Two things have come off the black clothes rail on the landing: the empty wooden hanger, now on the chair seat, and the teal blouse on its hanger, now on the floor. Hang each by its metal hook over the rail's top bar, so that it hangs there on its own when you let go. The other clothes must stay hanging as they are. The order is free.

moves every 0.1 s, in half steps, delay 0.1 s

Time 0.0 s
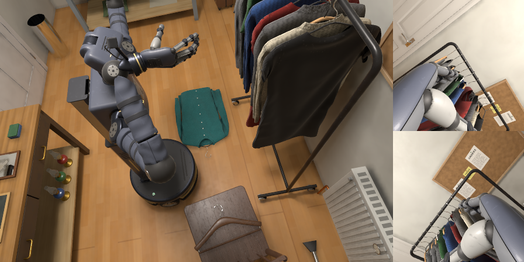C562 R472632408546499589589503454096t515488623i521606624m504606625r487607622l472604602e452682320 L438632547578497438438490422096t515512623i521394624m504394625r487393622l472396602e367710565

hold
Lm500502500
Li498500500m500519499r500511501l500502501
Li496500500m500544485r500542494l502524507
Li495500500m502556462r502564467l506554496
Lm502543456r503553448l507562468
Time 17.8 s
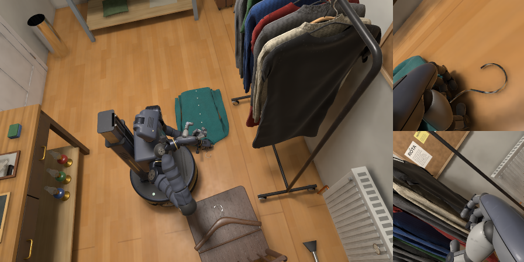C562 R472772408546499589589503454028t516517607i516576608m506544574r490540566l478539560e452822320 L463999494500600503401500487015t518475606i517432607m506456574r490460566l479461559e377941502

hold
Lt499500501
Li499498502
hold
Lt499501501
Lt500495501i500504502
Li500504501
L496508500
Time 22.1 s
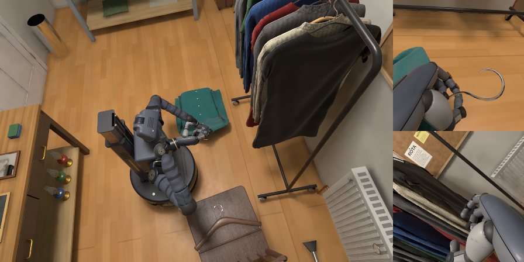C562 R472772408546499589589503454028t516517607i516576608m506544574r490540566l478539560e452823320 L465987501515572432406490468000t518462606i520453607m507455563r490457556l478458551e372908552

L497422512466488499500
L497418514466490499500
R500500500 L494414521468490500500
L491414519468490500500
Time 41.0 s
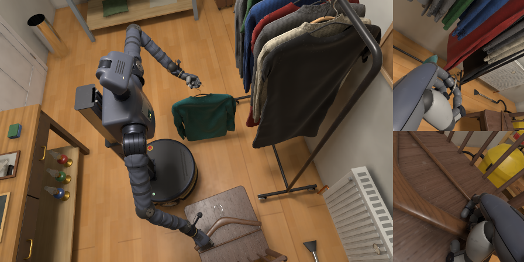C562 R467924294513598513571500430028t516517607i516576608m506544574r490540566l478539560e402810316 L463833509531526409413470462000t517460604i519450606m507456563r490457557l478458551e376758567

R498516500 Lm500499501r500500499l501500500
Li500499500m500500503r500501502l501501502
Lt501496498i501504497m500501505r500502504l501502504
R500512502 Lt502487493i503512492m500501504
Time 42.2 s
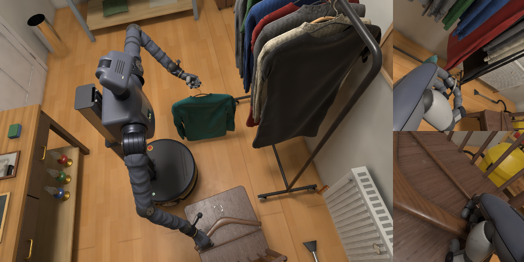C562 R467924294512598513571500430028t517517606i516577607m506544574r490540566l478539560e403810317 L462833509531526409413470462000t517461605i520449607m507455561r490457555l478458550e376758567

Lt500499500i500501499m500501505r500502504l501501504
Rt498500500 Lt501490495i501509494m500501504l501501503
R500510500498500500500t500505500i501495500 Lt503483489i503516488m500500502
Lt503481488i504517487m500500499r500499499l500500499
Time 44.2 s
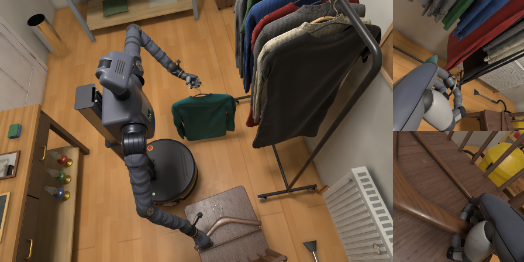C562 R467924295512599512571500430015t517525606i518567607m506544565r490540559l479539553e403809315 L463833509531526409413470462000t518461604i520449606m507456562r490457555l478458550e376759567

R502456502t501513495i503485494m500501498r500501498l500501498 Lm500500504r500501503l501501503
R502450504t501509497i502490496m500501498r500501498l500501498 Lt501492496i502508495m500501505r500502504l501502504
R502448504i502489496 Lt502484491i503516489m500501502r500501502l500501502
R504448504t501512495i502487494r499501499l500501499 Lt503481488i505517487m500500499r500500499l500500499
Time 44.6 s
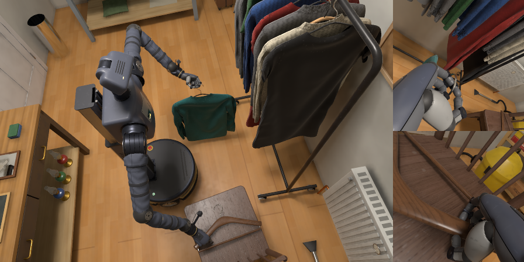C562 R468914295512599512571500430016t517525607i517567608m506545562r490541557l478541551e402798306 L463833509531526409413470462000t518461604i519449606m507456566r490458559l479459553e376758567

R504448504t501514494i503484492r499502499l500501500e507446465 Lt502487492i503512491m500500497r500499497
R504448504t501517492i503483491m500500501e510446469 Lt501492495i502508494l500499498
R504446506502500500500t502519491i504481490e510444471 Lt500497498i501504497m500500497r500499498l500499498
R507448512506502500500t502521490i505479488e510448475 Lt500502500i500499500r500499498l500499498
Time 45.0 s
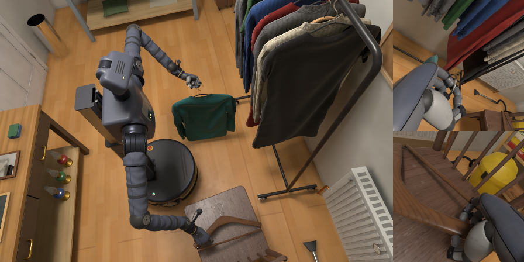C562 R469903296512599512571500430016t517525607i517567608m506545562r490543556l478542551e404786299 L463833509531526409413470462000t518460604i520450606m507456563r490457556l478459551e376758567

R509452517508502499500e512450479 Lt500503501i500498501m500499499
R512458525510504499500e515458485 Lt500503501m500499502r500500501l501500501
R514464533514504499500 Lt500497499i501503498m500500504r500501504l501501503
R517466535516504499500 Lt502488494i503512492m500501504l501501504
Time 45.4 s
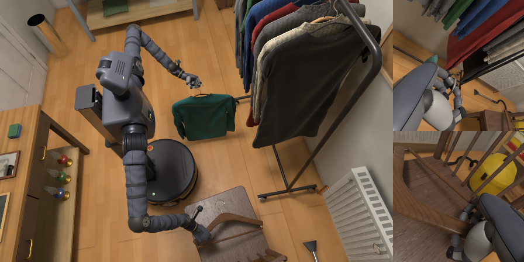C562 R471893301512598518569505428016t518525607i517567608m506545563r490543556l478542551e407777296 L463833509531526409413470462000t518463604i519447607m507455563r490457556l478458550e376758567

R517466537516504499500 Lt503481488i504518486m500500502r500501501l501501502
R517466537516506499500 Lt502485490i503514489m500499498r500499498l500499498
R517468537516506499500 Lt502490494i503510493m500500497l500499498
R519468535518506497500 Lt501495497i502506496m500500497r500499498l500499498
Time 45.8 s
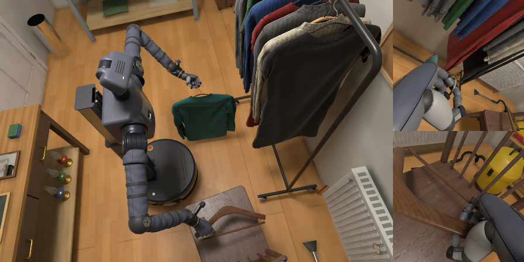C562 R474885309513595528566513426016t518525607i517567608m506545563r490543556l478542551e410771294 L463833509531526409413470462000t518460603i520450606m507455564r490457557l478459552e376758567

R517468537518504497500 Lt500500499i501502499m500500497r499499498l500499498
R515468537516504499500 Lt500504501i500498501r499499498
R517468537516506499500 Lm500500501r499500500l500500501
R519466535516506499500 Lm500500504r500501503l501501503
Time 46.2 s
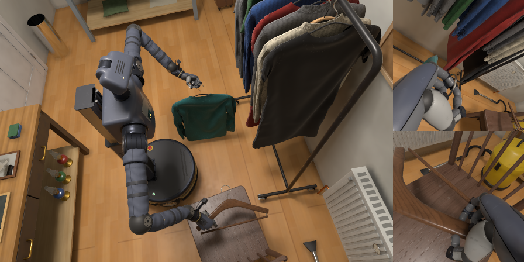C562 R478878318515591539564522426016t518525607i517567608m506545563r490543556l478542551e413766293 L463833509531526409413470462000t517462604i520448607m507455561r489456555l478457550e376758567

R517466537516504499500 Lt501492496i502508495m500501505r500502504l501502504
R517468537516504499500 Lt503483491i504516489l501501502
R517470537516506499500 Lt503481488i505517486m499500500r500500499l501500500
R517468537516506499500 Lt502485491i503514490m500500497l500499498
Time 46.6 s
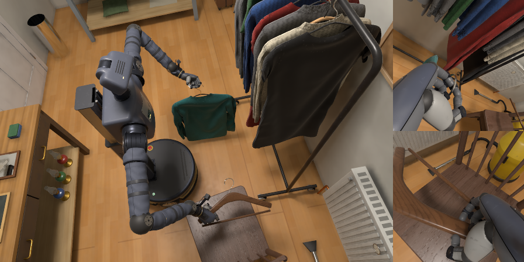C562 R482871326517586549560530426016t518525607i517567608m506545563r490543556l478542551e415762293 L463833509531526409413470462000t518460603i520450606m507456566r490458559l478459553e376758567

R515468537518504497500 Lt502490494i503510493r500499497
R517468535518504497500 Lt501494497i502506496m500500497l500499498
R517468537516506499500t500520491i505479487 Lt500499499i501502499m500499497r500499498l500499498
R517468537516506499500 Lt500503501i500498501r500499498
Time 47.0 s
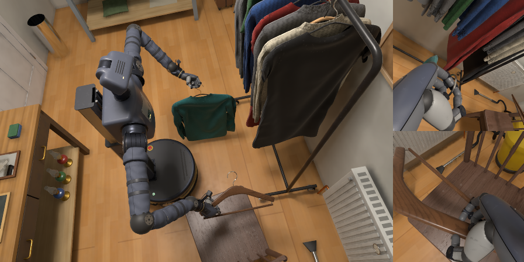C562 R485864335520579558558539428016t518525607i517567608m506545563r490543556l478542551e416759293 L463833509531526409413470462000t518460604i519450606m507456562r490457556l478458551e376758567

R515468537516504499500 Lt500504501m500499501r500499500l500501500
R517468537516504499500 Lt500503501m500500504r500501502l501502502
R517468537516506499500 Lt500496498i501504497m500501506r500502504l501502504
R517468537516506499500 Lt502487493i503512491
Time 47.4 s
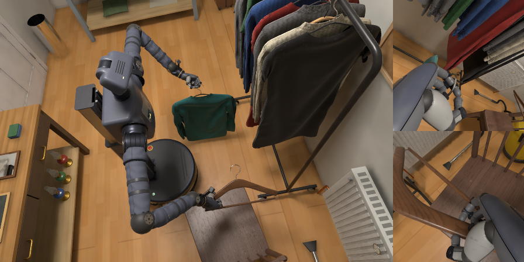C562 R489857343522571566555547431016t518525607i517567608m506545563r490543556l478542551e417757293 L463833509531526409413470462000t518463605i519447607m507455564r490457556l478459551e376758567

R517468537516504499500 Lt503480488i504518486m500500501r500500501l501500501
R517468537516504497500 Lt503484490i504515489m500500497r500499498l500499498
R515470537516506497500 Lt502490494i503511493
R517470537516506499500 Lt501494497i502507496m500500497r500499498l500499498
